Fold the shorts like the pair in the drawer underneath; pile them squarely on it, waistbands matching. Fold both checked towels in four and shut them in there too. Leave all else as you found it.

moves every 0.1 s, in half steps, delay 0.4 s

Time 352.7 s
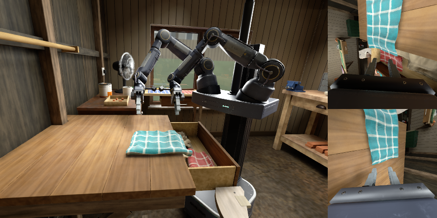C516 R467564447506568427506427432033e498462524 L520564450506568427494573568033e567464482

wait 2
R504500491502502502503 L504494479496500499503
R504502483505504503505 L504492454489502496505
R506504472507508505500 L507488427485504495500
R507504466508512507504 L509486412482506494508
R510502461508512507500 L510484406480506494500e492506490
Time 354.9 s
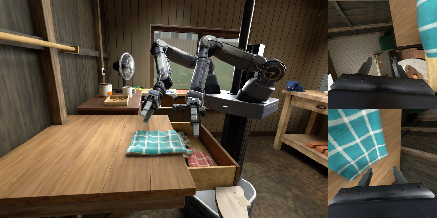C516 R481561412457566438490429430065e492480512 L530558377481527406529593521065e558480478

R574508492479524505500 L528524496509534504500
R574510500479522505504e526548431 L528522506511534506504
R576512510476522503500e535530425 L531518518514532509500
R572512519476520501504e541514426 L530514526517530511504
R569510526477520499500e545502427 L528506535517530513500
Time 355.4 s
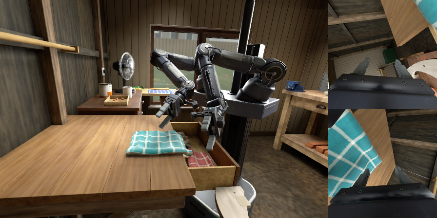C516 R499562405439551439482416449075e493495496 L538563369454529416535593513075e553486467

R566510531477520499500e550502428 L527502539518528515500
R549508528482516500500e543502444 L522498536515522513500
R534506523487512499500e538496457 L516496527510514510500
R518502515 L510496516505508505500
R507498505498502500503 L504496507500504502503
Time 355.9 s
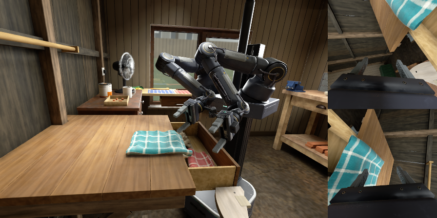C516 R518565410428537442475407472083e504499477 L546567376430534437530594518083e551488452

hold
hold
hold
hold
hold
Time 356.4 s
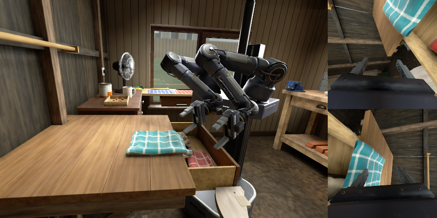C516 R523566413425534443473406479086e509499471 L548566380425534444527594521083e551490449

hold
hold
R500500502
hold
L500498502
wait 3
B498504494
R500498502 B493513482
R502498502 B488523466
B484532453
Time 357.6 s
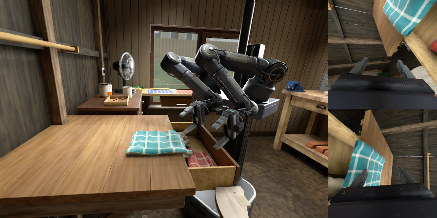C516 R522566413425534443473406479086e509499471 L547566380425534444527594520086e551490449

B480540443
L502500500 B477546434
B476550428
B476551425
B476552424
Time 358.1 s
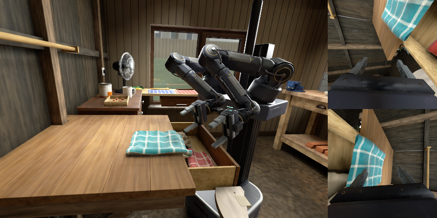C516 R525566420418534454470406483086e520499479 L545566384418534454530594516086e558490452

B477549429
B478547433
B481539443
B484531454
B488523466
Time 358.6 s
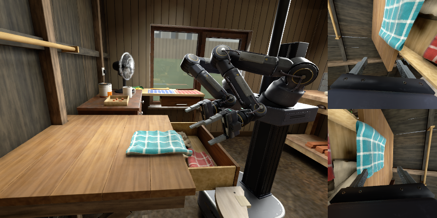C516 R533566433409534478467406491086e544499491 L543566392409534478533594508086e573490454

B493513481
hold
hold
hold
hold
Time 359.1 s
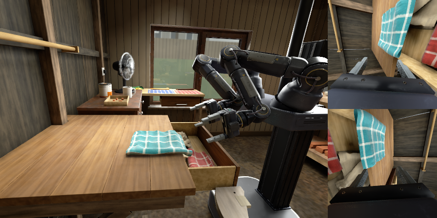C516 R539566438406534492466406496086e558499494 L543566396406534492534594503086e582490453

hold
hold
hold
R500510500500500502500e504498483 L500510502500500502500
R500524498499500504504e507498468 L498524502499500504504
